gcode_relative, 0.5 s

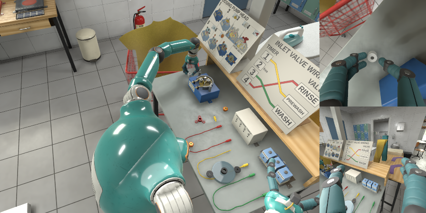R 375 -325 427, 88 47 -7, 48 -88 4, 126, tips 0 -75 146, 12 74 147, -12 74 147. L 510 601 32, -1 0 -100, 69 -72 -1, 27, tips 0 22 145, 12 -22 147, -12 -22 146. Base. Camera -79 -435 1050, 21 61 -76, 94 -34 -1

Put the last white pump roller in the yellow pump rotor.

T2 G91 G1 X0.1 Y-0.1 Z-7.5
